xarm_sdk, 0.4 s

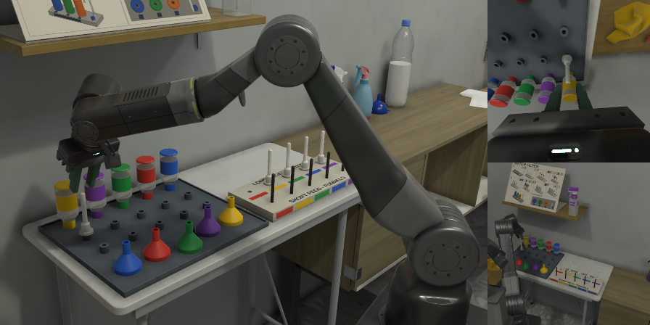R 733 226 144, 41 -8 -91, 18 98 0, 28. Base. Camera -124 902 641, 51 -76 -39, -82 -57 2
arm.set_servo_cartesian([732.7, 225.7, 144.5, -179.8, 24.7, 169.6])
arm.set_gripper_position(214)
base.move(0.0, 0.0, 0.0)

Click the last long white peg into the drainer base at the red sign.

arm.set_servo_cartesian([735.4, 224.0, 127.8, -179.9, 24.7, 169.6])
base.move(0.2, 0.0, 0.0)
